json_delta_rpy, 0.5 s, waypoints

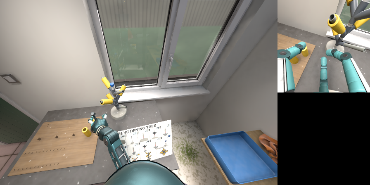R 439 331 247, 77 37 -52, 25 -92 -29, 47, tips 0 -64 152, 14 8 152, -14 8 153. Base. Head 8 43. Camera 112 12 851, 72 10 -68, 14 -99 0

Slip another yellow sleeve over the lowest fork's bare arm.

{"arm": {"position": {"x": -74.0, "y": 96.1, "z": -64.4}, "rotation": {"roll": -6.8, "pitch": -3.2, "yaw": 16.3}, "thumb": {"thumb_x": 0.0, "thumb_y": -0.7, "thumb_z": -0.1}, "index": {"index_x": 0.3, "index_y": -0.4, "index_z": 0.0}, "middle": {"middle_x": 0.3, "middle_y": -0.7, "middle_z": -0.1}}, "head": {"pan": 0.1, "tilt": 0.0}}
